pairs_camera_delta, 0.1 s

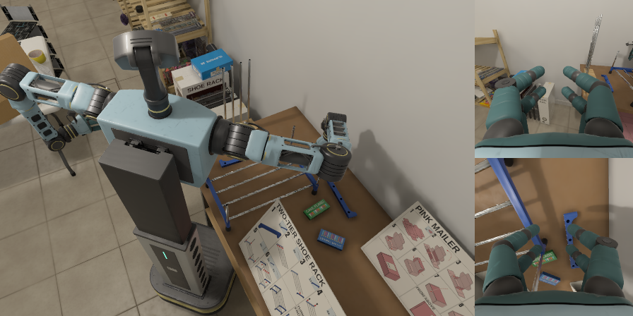R 363 -4 1404, 0 59 81, 99 -10 8, 40, tips 18 -28 131, 19 28 131, -19 28 131, -19 -28 131. L -555 -188 1384, 76 -54 37, 66 61 -44, 26, tips 19 21 131, 19 -21 131, -19 -21 131, -19 21 131. Base. Camera 1273, -1 -59 -81

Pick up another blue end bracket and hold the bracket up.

R: position x=+44 y=+44 z=+2 rotation rx=-0.6 ry=-5.1 rz=-7.9 grip=+1 thumb thumb_x=+0 thumb_y=+0 thumb_z=+0 index index_x=+0 index_y=+0 index_z=+0 middle middle_x=+0 middle_y=+1 middle_z=+0 ring ring_x=+0 ring_y=-1 ring_z=+0 | L: rotation rx=+0.0 ry=+0.0 rz=-0.1 grip=-1 thumb thumb_x=+0 thumb_y=+0 thumb_z=+0 index index_x=+0 index_y=+0 index_z=+0 middle middle_x=+0 middle_y=+0 middle_z=+0 ring ring_x=+0 ring_y=+0 ring_z=+0 | base forward=+0 left=+0 turn_left=+0.0
